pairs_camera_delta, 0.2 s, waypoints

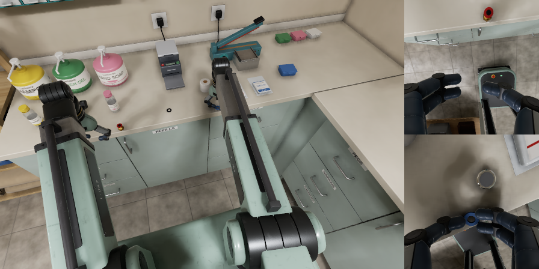R 76 -130 986, 2 56 83, 99 12 -10, 14, tips 0 -17 129, 12 13 130, -12 14 130. L -387 20 729, -5 50 86, 99 -5 9, 30, tips 0 24 129, 12 -23 130, -12 -23 131. Camera 746, 0 -56 -83

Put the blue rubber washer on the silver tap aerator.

R: position x=+25 y=-36 z=-18 rotation rx=-0.5 ry=+0.3 rz=+0.4 grip=-14 thumb thumb_x=+0 thumb_y=+2 thumb_z=-1 index index_x=+0 index_y=-2 index_z=-1 middle middle_x=+0 middle_y=-2 middle_z=-1 | L: position x=+0 y=+0 z=-1 rotation rx=+0.7 ry=+0.3 rz=+0.6 grip=+1 thumb thumb_x=+0 thumb_y=+0 thumb_z=+0 index index_x=+0 index_y=+0 index_z=+0 middle middle_x=+0 middle_y=+0 middle_z=+0
